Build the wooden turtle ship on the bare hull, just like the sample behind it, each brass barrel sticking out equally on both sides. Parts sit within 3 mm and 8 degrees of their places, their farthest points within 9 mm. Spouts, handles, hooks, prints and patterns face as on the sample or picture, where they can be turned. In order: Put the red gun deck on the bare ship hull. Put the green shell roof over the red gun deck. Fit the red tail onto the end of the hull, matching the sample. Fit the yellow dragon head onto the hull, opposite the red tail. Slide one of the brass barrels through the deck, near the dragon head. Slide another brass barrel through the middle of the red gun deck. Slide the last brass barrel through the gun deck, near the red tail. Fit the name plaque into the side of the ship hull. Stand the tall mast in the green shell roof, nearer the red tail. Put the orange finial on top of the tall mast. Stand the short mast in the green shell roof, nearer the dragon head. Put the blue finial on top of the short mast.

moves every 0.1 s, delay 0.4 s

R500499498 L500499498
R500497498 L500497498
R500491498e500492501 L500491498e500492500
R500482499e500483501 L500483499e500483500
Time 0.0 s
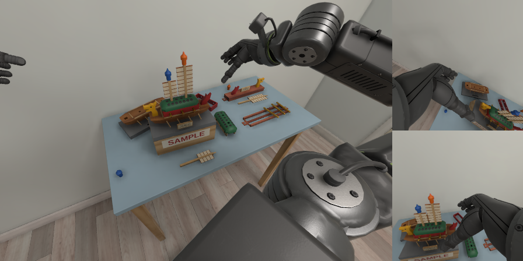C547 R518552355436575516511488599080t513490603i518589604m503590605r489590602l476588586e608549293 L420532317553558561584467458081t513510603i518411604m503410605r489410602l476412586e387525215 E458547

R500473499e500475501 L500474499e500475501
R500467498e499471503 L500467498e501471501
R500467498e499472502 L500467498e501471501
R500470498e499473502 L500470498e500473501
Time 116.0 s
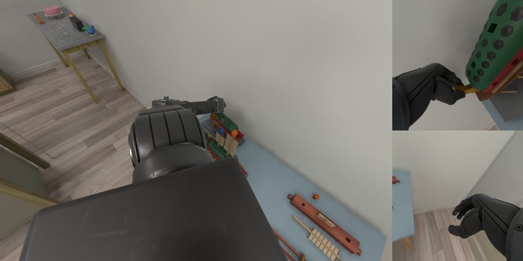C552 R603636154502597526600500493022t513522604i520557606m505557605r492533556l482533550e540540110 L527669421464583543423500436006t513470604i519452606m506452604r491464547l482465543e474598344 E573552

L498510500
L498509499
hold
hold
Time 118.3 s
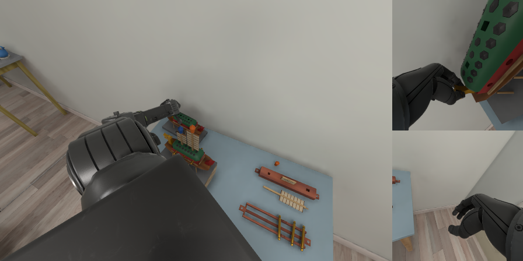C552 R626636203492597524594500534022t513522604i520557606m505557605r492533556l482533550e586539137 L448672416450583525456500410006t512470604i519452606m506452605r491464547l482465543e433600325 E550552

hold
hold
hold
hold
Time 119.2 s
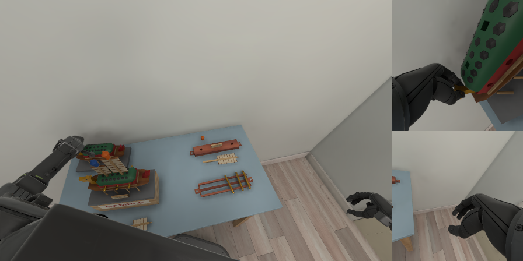C552 R619636281479597515558500582022t513522604i520557606m505557605r492533556l482533550e624539204 L352672354444583492515500401006t513470604i519452606m505452605r491464547l482465543e392600270 E515552

Li500499500m501499500
Lt500501500i500499500m500499500
Lt500501500i500498500m500498500
Lt500503500i500497500m500497500
Lt501507500i500492499m500492500r500500503l500500502
Lt501505500i501494499m499494500r500501503l500501503
Lm499497500r500502506l501502505
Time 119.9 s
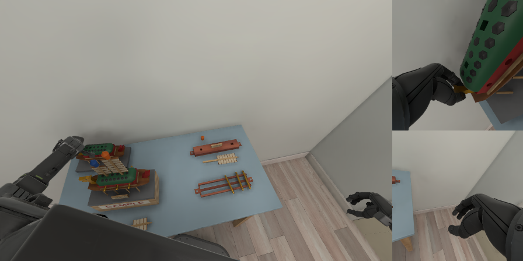C552 R619636281479597515558500582022t513522604i520557606m505557605r492533556l482533550e624539204 L352673354444583491515500401011t512473604i519450606m506449605r491464547l482465543e392600270 E515552

Li501499500r500500503l500501503
Lr500500503l500500503
Ll500500501
Lr500500502l500500501
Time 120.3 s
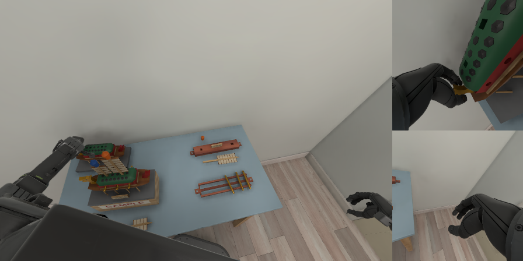C552 R619635281479597515558500582022t513522604i520557606m505557605r492533556l482533550e625539204 L352673353444583491515500401023t513478604i519443605m506443605r491465550l482466545e392600270 E515552

Ll500500501
L501495499
L504490499r500501501
L507483500
L510476501
L510474501
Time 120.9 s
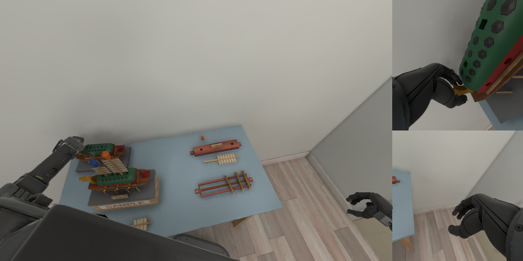C552 R619635281479597515558500582022t513522604i520557606m505557605r492533556l482533550e625539204 L352673353444583491515500401023t513479604i520443605m505443605r492465554l482467549e392600270 E515552

L509478500
L506485500
hold
hold
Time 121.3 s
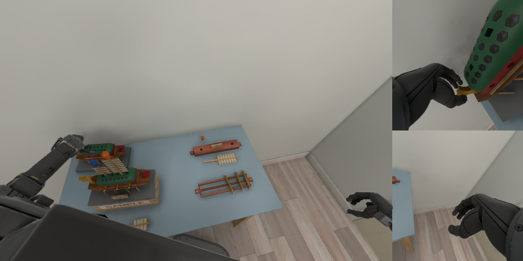C552 R619635281479597515558500582022t513522604i520557606m505557605r492533556l482533550e625539204 L354668354444583491515500401023t513479604i520443605m505443605r492466555l482466549e390598268 E515552

hold
L500499499
Lt500501501i500498501m500502500
Lt499509502i498489502m499510493
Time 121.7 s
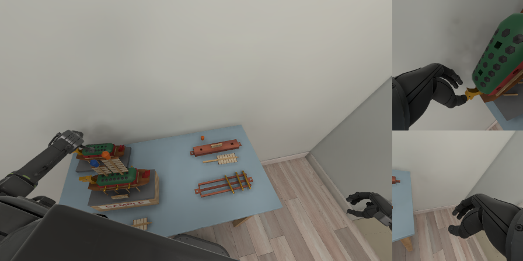C552 R619636281479597515558500582022t513522604i520557606m505557605r492533556l482533550e625539204 L356663354444583491515500401023t513479604i520443605m505443605r492466555l482466549e388595267 E515552

Lt500521501i497478501m499518479
Lt500527499i494474498m500517466
Lt501523497i495480496m501509468
Lt500513497i496490497m501501481
Lm500500492
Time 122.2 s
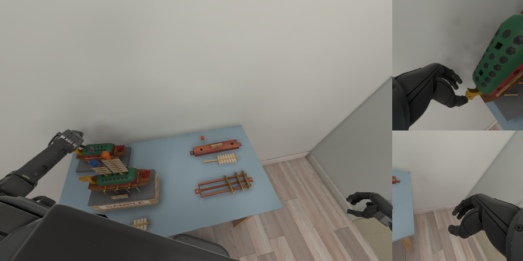C552 R619636281479597515558500582022t513522604i520557606m505557605r492533556l482533550e625539204 L356663354444583491515500401029t512484606i519435607m505450601r492466555l482466549e388595267 E515552

Lm500501497
Lm500501498
hold
hold
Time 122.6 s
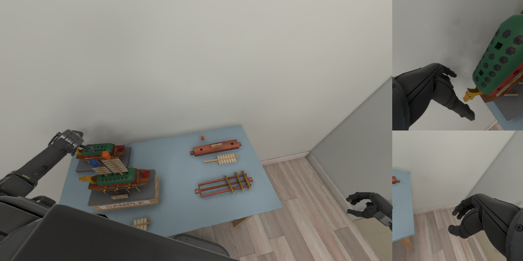C552 R619636281479597515558500582022t513522604i520557606m505557605r492533556l482533550e625539204 L356663354444583491515500401058t513509604i514412604m505463566r492466555l482466549e388595266 E515552

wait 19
R495498504500498501500 L506496498498501498500t500490501i499511501l501501501
R489496510500495501500 L514493498497503496500t500484501i499516501
R479494520500490503500 L526487497494505493500t500485501i500515501
R470491530501486504500 L538482496492507490500t500487500i500513500
R462489539501482505500 L549477495489508488500t500487500i500513500
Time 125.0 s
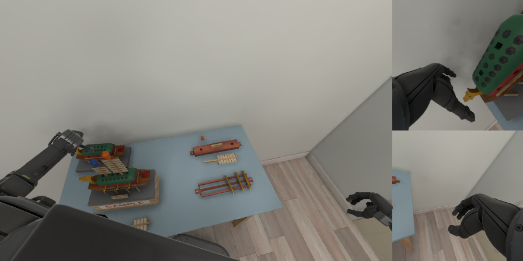C552 R619636281479597515558500582022t513522604i520557606m505557605r492533556l482533550e625539204 L356663354444583491515500401060t512510603i513411604m505464562r492466555l482466549e388595266 E515552

R457487545501480505500 L557475493487510486500t500487500i500512500
R455486547501479505500 L561474492486511485500t500490500i500511500
R455486547501478506500 L563473491486511485500t500492500i500505500
R454485546501478507500 L564473491487511486500t500497500i500504500
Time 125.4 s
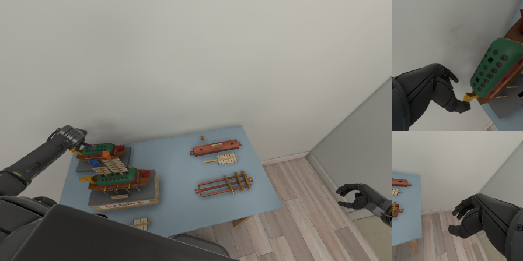C552 R612634288475596512548501588022t513522604i520557606m505557605r492533556l482533550e626541207 L365659353450586489510492401031t512491604i512432605m505464562r492466555l482467550e385591266 E515552

R452484547501476508500 L564474490487510488500t500497500
R449484548501476507500 L565476490488510489500t501492498i502510498m500500499l500500499e503497515
R448485550501476507500 L565477490488510489500t500498500i500501500m500499500l500499500e503493519
R449485550501476506500 L565479490490511490500l500499500e503488523
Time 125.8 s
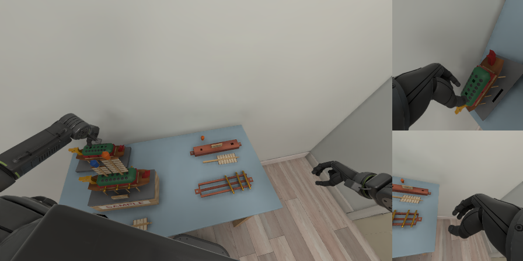C552 R600630302469595507529503596022t513522604i520557606m505557605r492533556l482533550e627559210 L383652351461590482498479402014t512480605i512443605m505464562r492466555l482467550e382584267 E515552

R450484549501477506500 L565480488491511491500m500500501l500500501e504488524
R451484548502477506500 L565482486492510492500e507492525
R452484547502478506500 L566483484493510493500e510496526
R455486544501479506500 L567485483494510494500e513500527
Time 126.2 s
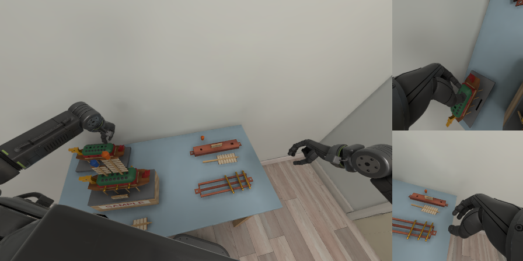C552 R582625320459591496500504600022t513522604i520557606m505557605r492533556l482533550e620586223 L407643348471592472481466408007t513475604i513447605m505463562r492466555l482467550e382582272 E515552

R459487540501481505500e470498560 L567487483496511495500e516503528
R468490531501486504500e478491546 L567490482498511496500e519505529
R477492522501490502500e485490533 L568492481499512498500e523506531
R488495511 L568494479501512499500e526505534
